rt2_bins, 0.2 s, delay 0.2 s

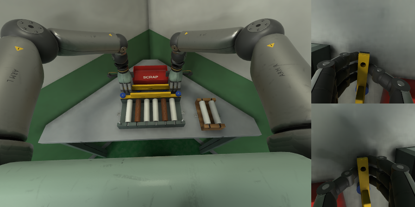R 607 -135 29, -10 0 -99, -99 -1 10, 13, tips 0 -16 144, 23 15 146, 0 15 147, -23 15 146. L 607 160 29, -10 1 -99, 99 0 -10, 13, tips 0 16 144, 23 -15 146, 0 -14 146, -23 -14 146. Base. Head -2 59. Camera 124 -2 641, 51 -2 -86, -3 -100 0

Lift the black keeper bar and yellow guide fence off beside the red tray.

0 128 128 128 128 128 128 225 128 125 129 128 131 129 128 130 129 128 130 129 128 128 128 128 128 128 226 128 132 130 128 126 129 128 126 129 128 125 129 128 128 128 128 128
